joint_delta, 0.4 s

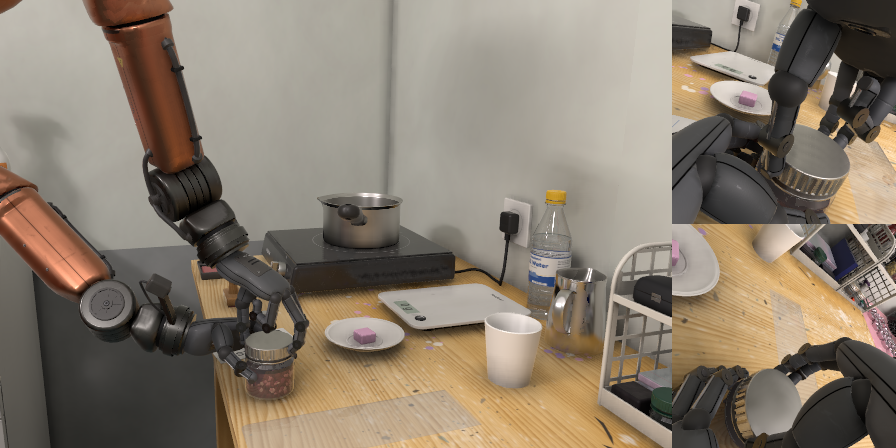R joints 24 40 -6 113 78 -43 -33, 405 -452 67, 0 0 -100, 11 -99 0, 51, tips 9 8 104, 21 71 105, 6 73 105, -8 36 46. L joints -29 110 31 54 -23 -29 38, 404 -453 33, -18 -91 -38, -98 20 -1, 54, tips 13 -6 104, 19 -72 105, 4 -73 105, -10 -72 102. Torso joints 106. Camera -155 -835 362, 87 45 -21, 46 -89 1

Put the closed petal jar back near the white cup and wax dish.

R501501501496511498498484t515538489i496481497m497483497r500500500 L498500498502511494495516t501511499i500489500m500490500r500490500
